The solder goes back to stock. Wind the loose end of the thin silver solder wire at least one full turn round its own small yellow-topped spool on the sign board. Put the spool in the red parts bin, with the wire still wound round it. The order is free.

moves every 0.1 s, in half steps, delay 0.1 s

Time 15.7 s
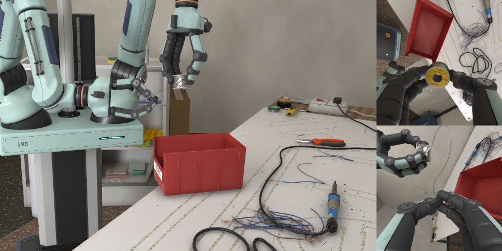C516 R473568559599505510498596473000t500497674i515504676m485506677e375491592 L497547538498596473566481427033t500527676i515472677m485471678e463481638

R387490425468476513500 L467508480468500502500e465476543
R388482416467476513500 L467508480468500502500e476480544
R394472410467476515500 L465508481468500502500e485484544
R402460404470478516500 L465510481468500502500e493486541
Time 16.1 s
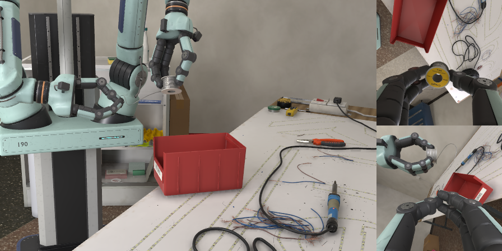C516 R450566544596517524497587452000t500497674i515504676m485506677e364491586 L490548533497588452566465433033t500527676i515472677m485471678e455476647

R411450405470480516500 L467510480468500502500e499488536
R425442411472482515500 L469508481472500502500e505492529
R440440418476486515500 L473508484474500501500e514494525
R453438427478488515500 L475506485477500502500e519496522
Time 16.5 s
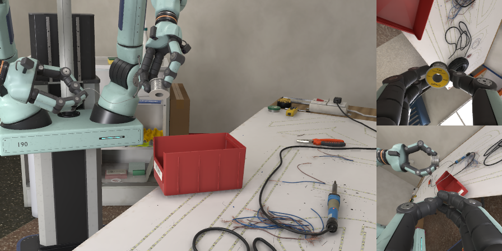C516 R429555523587536533496573432000t500497674i515504676m485506677e356494579 L482550528496573432567451444033t500527676i515472677m485471678e455473655

R464438437479488512500 L478506486478500501500e526500517
R472438445481490511500 L481506487480500500500e532502516
R479440450483492510500 L479506488481502502500e544504513
R485442458485492509500 L482506489484502503500e549506510
